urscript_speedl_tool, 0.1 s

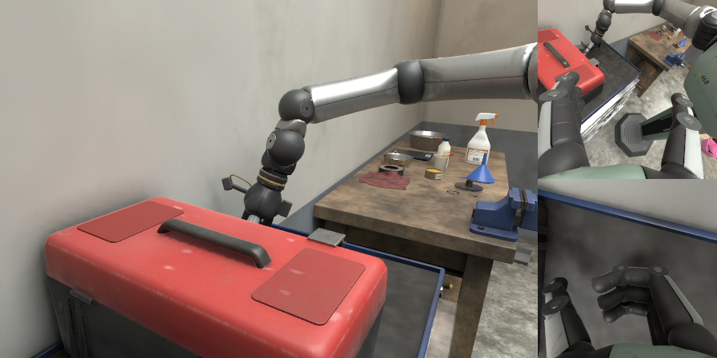R -39 379 722, -34 94 -11, 16 17 97, 55, tips 0 -94 133, 23 -22 98, 0 -22 98, -23 -22 98. L 241 11 215, -4 47 88, 97 -19 15, 126, tips 0 76 145, 23 -74 147, 0 -74 147, -23 -74 147. Camera 403, 1 30 96, 100 -4 0

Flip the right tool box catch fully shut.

speedl(in_tool([0.069, 0.001, -0.009, 0.00, 0.00, 0.00]), a=5) # right
rq_move(144) # right
set_thumb([0.000, 0.000, 0.000]) # right
set_index([0.000, 0.000, 0.000]) # right
set_middle([0.000, 0.000, 0.000]) # right
set_ring([0.000, 0.000, 0.000]) # right
speedl(in_tool([0.000, 0.000, 0.000, 0.00, 0.00, 0.00]), a=5) # left
rq_move(0) # left
set_thumb([0.000, 0.000, 0.000]) # left
set_index([0.000, 0.000, 0.000]) # left
set_middle([0.000, 0.000, 0.000]) # left
set_ring([0.000, 0.000, 0.000]) # left
